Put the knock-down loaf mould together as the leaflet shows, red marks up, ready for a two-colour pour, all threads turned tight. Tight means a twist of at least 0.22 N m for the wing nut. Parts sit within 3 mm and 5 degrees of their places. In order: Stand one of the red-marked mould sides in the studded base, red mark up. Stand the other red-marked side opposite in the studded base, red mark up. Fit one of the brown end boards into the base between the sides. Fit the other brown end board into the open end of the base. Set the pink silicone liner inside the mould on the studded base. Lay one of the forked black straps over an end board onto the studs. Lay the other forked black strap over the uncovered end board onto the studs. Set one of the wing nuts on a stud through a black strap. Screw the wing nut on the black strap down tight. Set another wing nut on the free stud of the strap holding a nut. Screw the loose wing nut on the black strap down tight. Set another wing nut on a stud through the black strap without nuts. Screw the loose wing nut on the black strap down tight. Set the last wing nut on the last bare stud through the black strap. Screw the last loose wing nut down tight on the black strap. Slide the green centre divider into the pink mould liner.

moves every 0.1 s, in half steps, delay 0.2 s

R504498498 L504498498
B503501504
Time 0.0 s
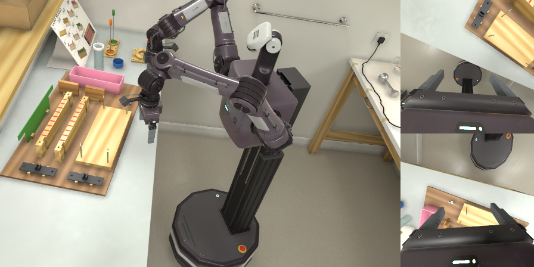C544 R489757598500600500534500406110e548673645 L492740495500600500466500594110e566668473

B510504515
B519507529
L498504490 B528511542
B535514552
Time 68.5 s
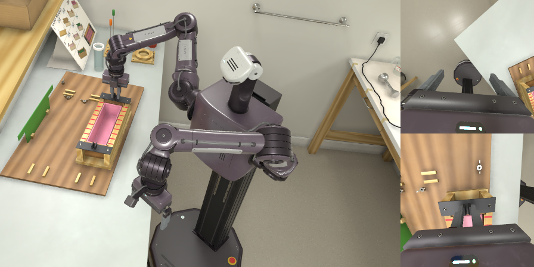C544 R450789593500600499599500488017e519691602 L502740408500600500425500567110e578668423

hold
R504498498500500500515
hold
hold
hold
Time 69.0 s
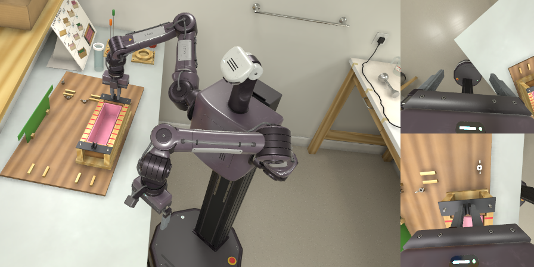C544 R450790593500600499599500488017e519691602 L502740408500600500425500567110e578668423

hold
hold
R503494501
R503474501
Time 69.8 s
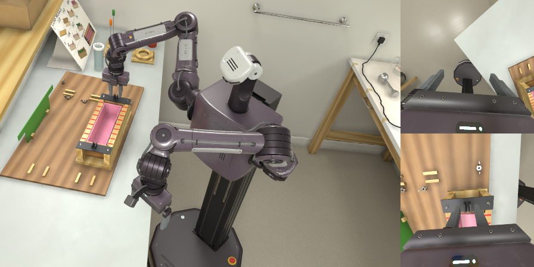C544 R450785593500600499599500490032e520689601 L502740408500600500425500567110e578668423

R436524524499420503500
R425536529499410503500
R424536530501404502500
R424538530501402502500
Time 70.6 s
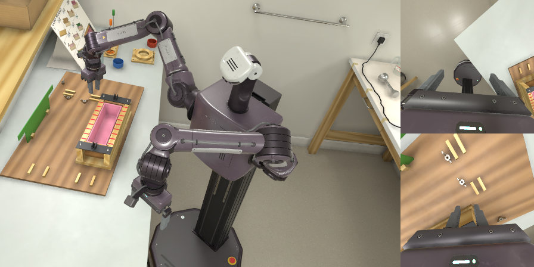C544 R422793603501600499547501588032e490689592 L502740408500600500425500567110e579668423

R480542509502470504500
R495524504501488502500
R503508501
R502502499
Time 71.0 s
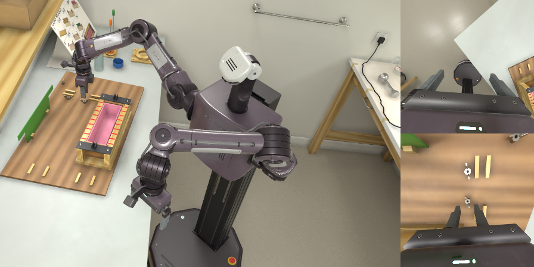C544 R411805607501600500504500600032e478697588 L502740408500600500425500567110e579668423

R502500499
hold
hold
R502510499
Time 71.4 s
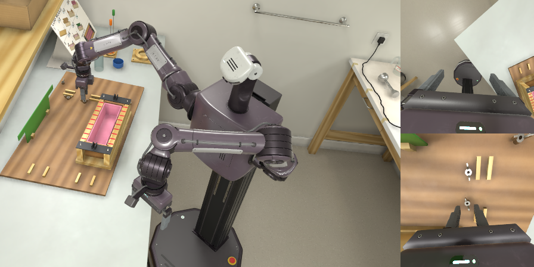C544 R411806607500600500503500600032e477698588 L502740408500600500425500567110e579668423

R502522499
R502528499
R502528499
R504524500500502500500
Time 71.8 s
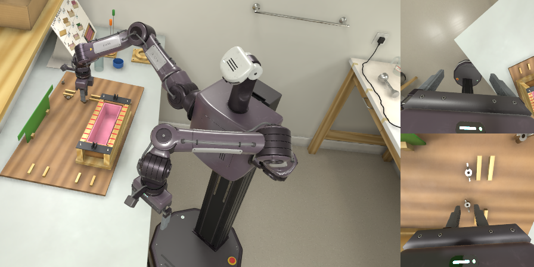C544 R411809607500600500503500600032e476700588 L502740408500600500425500567110e579668423

R504518500
R503510501
hold
hold
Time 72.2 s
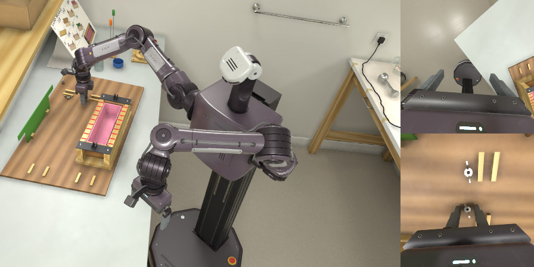C544 R411815607501600500504500600032e475703588 L502740408500600500425500567110e579668423

hold
hold
R504498498500500500468
hold
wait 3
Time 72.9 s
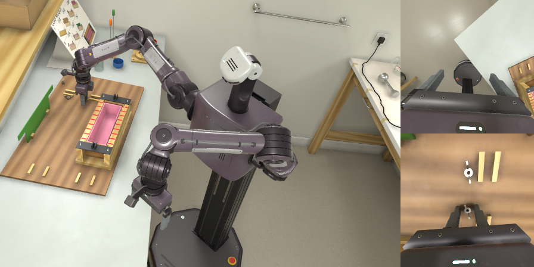C544 R410815607501600500504500600027e474704588 L502740408500600500425500567110e579668423

hold
R504494500
R506472493501496502500
R506450480499492503500
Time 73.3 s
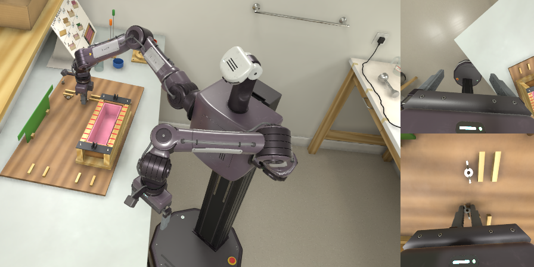C544 R411815607501600500504500600015e474704588 L502740408500600500425500567110e579668423

R512438449498480501500e519462498
R519436419499468498500
R521444401500462500500
R523458391500458500500
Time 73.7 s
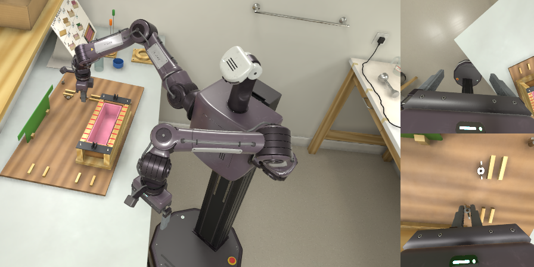C544 R412805599500600499492501600015e478697588 L502740408500600500425500567110e579668423

R524464388500456500500
R524462388499456498500
R523460391499456498500
R525462390500456500500
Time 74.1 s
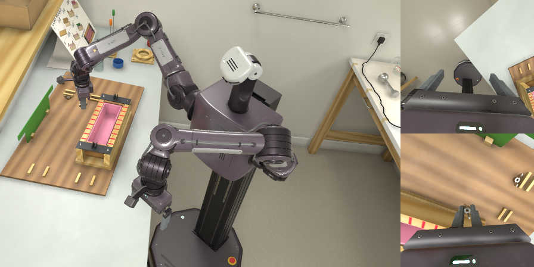C544 R417795575500600500460500592015e483687585 L502740408500600500425500567110e579668423

R524462388498456501500
R523462389498458501500
R524464388499458498500
R524466388499456498500
